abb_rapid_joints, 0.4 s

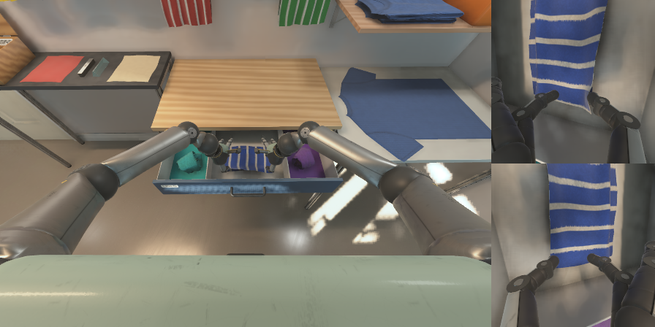R joints 47 29 -66 80 -56 -35 112, 601 -103 724, 30 21 -93, 95 2 31, 44, tips 0 -32 145, 23 103 129, 0 30 147, -23 102 130. L joints 48 27 -67 77 -55 -35 113, 604 87 718, 30 -21 -93, -95 0 -30, 44, tips 0 32 145, 23 -102 129, 0 -30 147, -23 -102 129. Torso joints 738. Base. Head 0 57. Camera 125 0 1451, 54 0 -84, 0 -100 0
T_ROB_R: MoveAbsJ [47.2,29.3,-65.8,79.7,-55.8,-34.7,111.5], vmax, fine, tool0;
T_ROB_R: g_MoveTo 44.1;
T_ROB_R: Set_thumb [0.0,-31.7,145.4];
T_ROB_R: Set_index [23.0,102.6,129.0];
T_ROB_R: Set_middle [0.0,30.1,146.8];
T_ROB_R: Set_ring [-23.0,102.3,129.5];
T_ROB_L: MoveAbsJ [48.0,27.0,-67.4,77.3,-54.8,-34.8,113.0], vmax, fine, tool0;
T_ROB_L: g_MoveTo 44.1;
T_ROB_L: Set_thumb [0.0,31.7,145.0];
T_ROB_L: Set_index [23.0,-102.4,129.0];
T_ROB_L: Set_middle [0.0,-30.1,146.7];
T_ROB_L: Set_ring [-23.0,-102.4,129.0];
Set_torso [738.2];
Set_base [0.0,0.0,0.0];
Set_head [0.1,57.4];

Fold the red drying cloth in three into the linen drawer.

T_ROB_R: MoveAbsJ [48.3,31.8,-64.2,87.1,-59.1,-37.3,116.1], vmax, fine, tool0;
T_ROB_R: g_MoveTo 44.7;
T_ROB_R: Set_thumb [0.0,-31.2,145.3];
T_ROB_R: Set_index [23.0,102.8,129.2];
T_ROB_R: Set_middle [0.0,30.3,146.8];
T_ROB_R: Set_ring [-23.0,101.8,130.0];
T_ROB_L: MoveAbsJ [48.5,29.8,-65.2,85.7,-58.4,-38.3,117.5], vmax, fine, tool0;
T_ROB_L: g_MoveTo 44.4;
T_ROB_L: Set_thumb [0.0,31.8,144.9];
T_ROB_L: Set_index [23.0,-103.0,128.6];
T_ROB_L: Set_middle [0.0,-30.3,146.6];
T_ROB_L: Set_ring [-23.0,-103.0,128.6];
Set_base [0.1,0.0,0.0];
Set_head [0.1,57.3];
